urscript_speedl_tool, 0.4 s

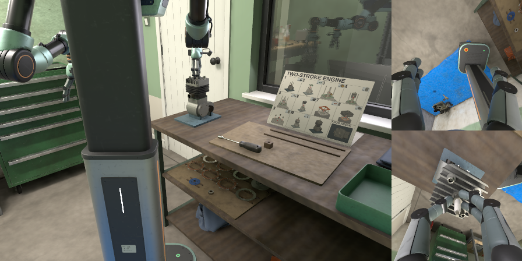R 2 287 1422, 0 100 1, -27 1 -96, 10, tips 0 -15 146, 12 12 147, -12 12 146. L -481 299 1070, 0 100 0, 100 0 -2, 126, tips 0 75 145, 12 -74 147, -12 -74 147. Base. Camera 540, -1 40 92, 100 2 0

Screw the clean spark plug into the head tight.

speedl(in_tool([0.000, 0.002, 0.000, 0.00, 0.00, 0.00]), a=5) # right
rq_move(255) # right
set_thumb([0.000, 0.044, -0.028]) # right
set_index([0.000, -0.039, -0.019]) # right
set_middle([0.000, -0.035, -0.020]) # right
speedl(in_tool([0.000, 0.000, 0.000, 0.00, 0.00, 0.00]), a=5) # left
rq_move(0) # left
set_thumb([0.000, 0.000, 0.000]) # left
set_index([0.000, 0.000, 0.000]) # left
set_middle([0.000, 0.000, 0.000]) # left
set_base([0.000, 0.000, 0.000])
